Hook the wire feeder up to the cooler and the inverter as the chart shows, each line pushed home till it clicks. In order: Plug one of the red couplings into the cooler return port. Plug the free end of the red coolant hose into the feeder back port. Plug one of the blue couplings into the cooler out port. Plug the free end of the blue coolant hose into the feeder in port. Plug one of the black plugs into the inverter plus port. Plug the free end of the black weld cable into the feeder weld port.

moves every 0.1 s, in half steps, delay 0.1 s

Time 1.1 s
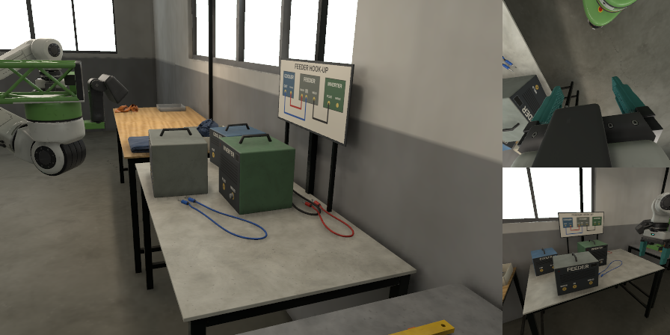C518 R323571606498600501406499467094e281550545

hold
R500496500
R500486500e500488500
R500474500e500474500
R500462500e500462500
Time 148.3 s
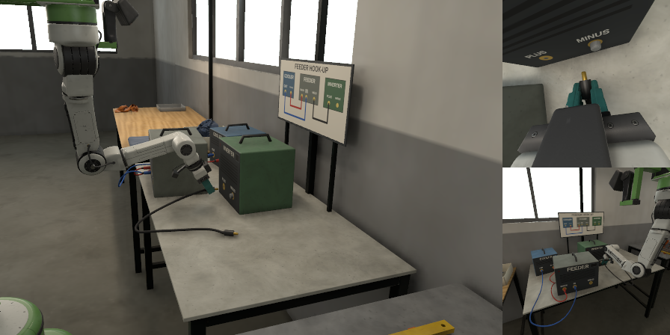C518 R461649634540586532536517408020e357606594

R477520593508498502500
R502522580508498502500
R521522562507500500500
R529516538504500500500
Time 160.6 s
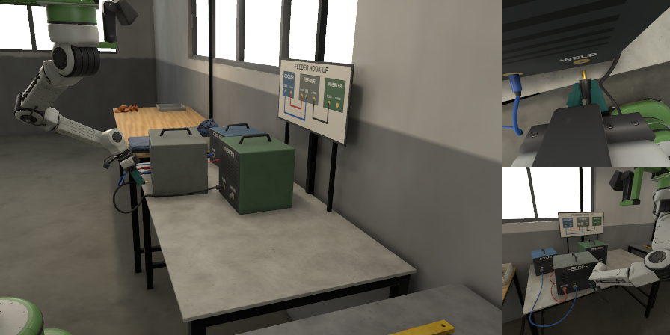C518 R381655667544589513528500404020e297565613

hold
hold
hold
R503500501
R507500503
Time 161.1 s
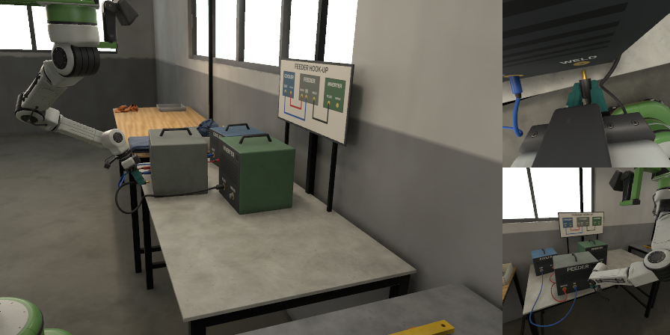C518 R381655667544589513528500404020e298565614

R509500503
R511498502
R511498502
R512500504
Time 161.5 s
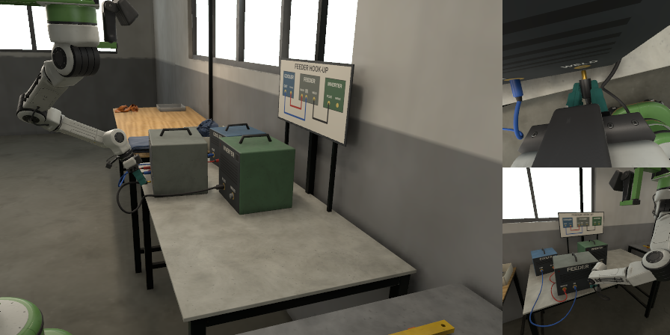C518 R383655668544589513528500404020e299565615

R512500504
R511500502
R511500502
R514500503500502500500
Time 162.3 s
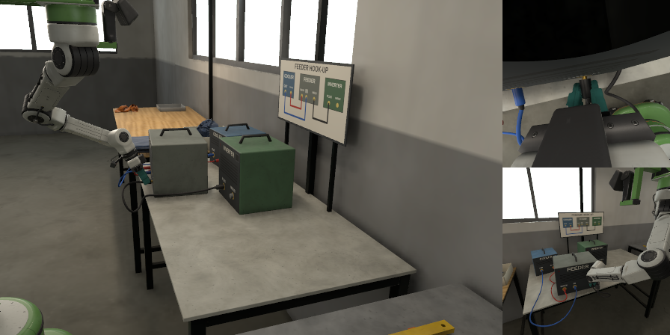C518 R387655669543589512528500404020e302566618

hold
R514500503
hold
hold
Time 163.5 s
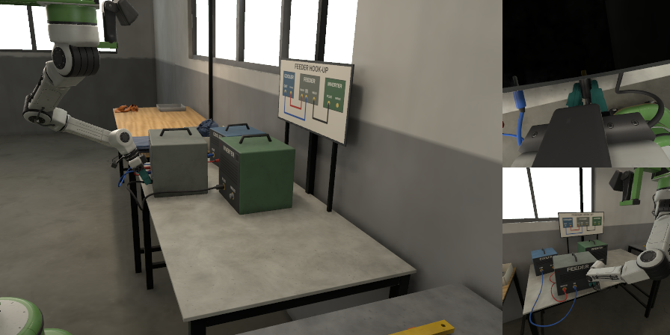C518 R388655669544589513528500404020e302566618

hold
R500500500500500500515
R500500500500500500512
hold
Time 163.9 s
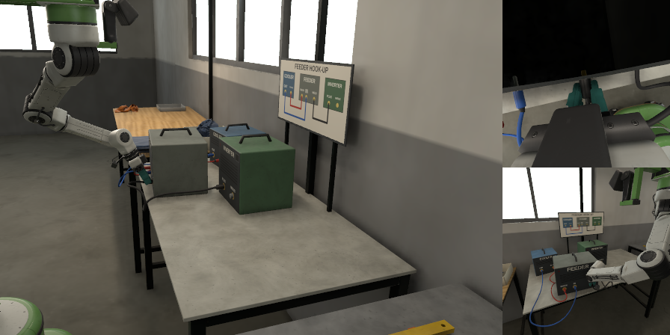C518 R388655669544589513528500404020e302566618

hold
hold
hold
R496492498
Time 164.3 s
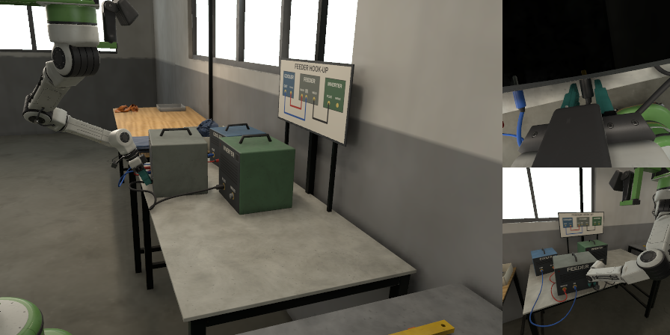C518 R388655669544589513528500404032e302566618

R487476494
R476456492498500501508
R466438488
R458426487500500500540
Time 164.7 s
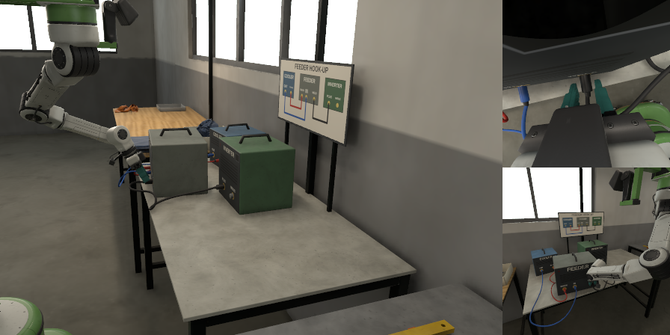C518 R385650668544589513528500404032e299563617

R454418484499500503540
R454418484499500503540
R458428487499502503540e462440482
R465442490498502504537
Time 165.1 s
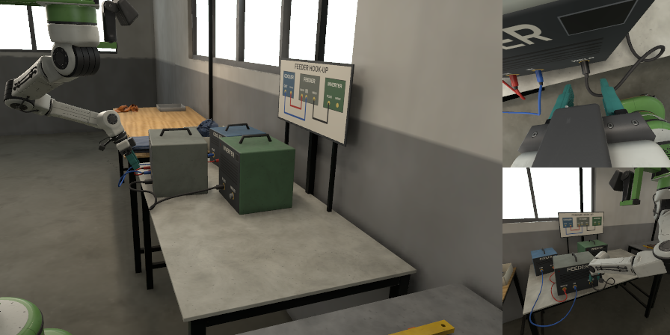C518 R376633665542590513529500404057e289551612

R476458492
R485474495498500501500
hold
hold
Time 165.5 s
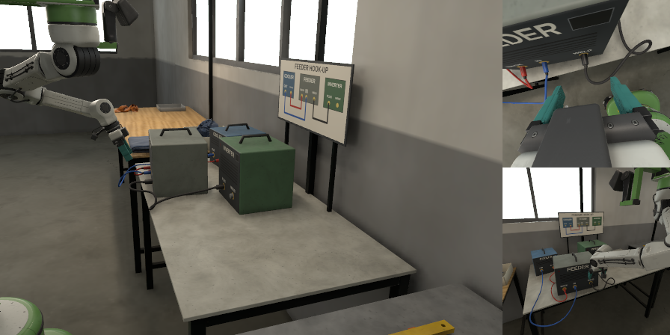C518 R370624664540591512528500404093e284543609

R502500499
hold
hold
hold
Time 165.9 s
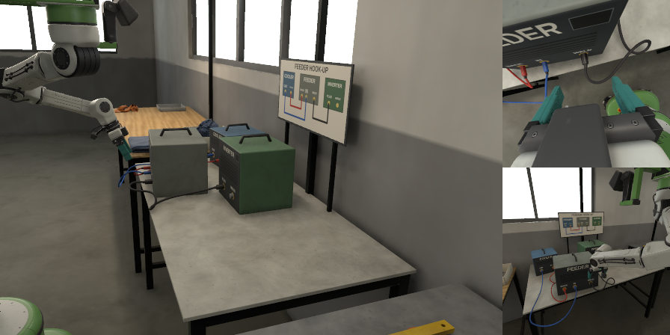C518 R370623664540591512528500404094e284543609

hold
hold
hold
hold
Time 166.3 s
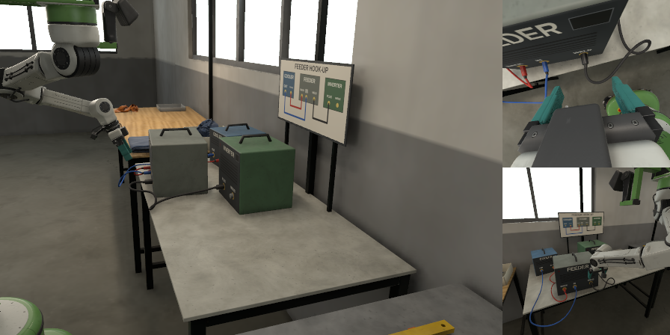C518 R370623664540591512528500404094e284543609

done
